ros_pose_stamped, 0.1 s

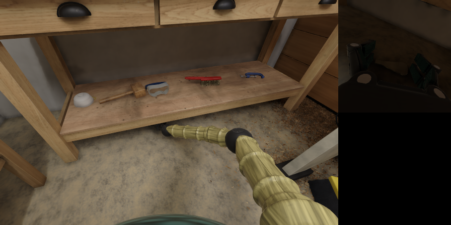R 999 99 31, 82 50 -27, 52 -85 0, 96. Base. Head -2 42. Camera 134 -3 868, 74 -3 -67, -4 -100 0
pose: {position: {x: 0.9987, y: 0.0994, z: 0.0315}, orientation: {x: -0.766, y: -0.217, z: -0.582, w: 0.164}}
gripper: {position: 0.0958}
base: {forward: 0.0000, left: 0.0000, turn_left: 0.000}
head: {pan: -0.036, tilt: 0.735}

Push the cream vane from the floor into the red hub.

pose: {position: {x: 0.9986, y: 0.0988, z: 0.0308}, orientation: {x: -0.768, y: -0.218, z: -0.580, w: 0.163}}
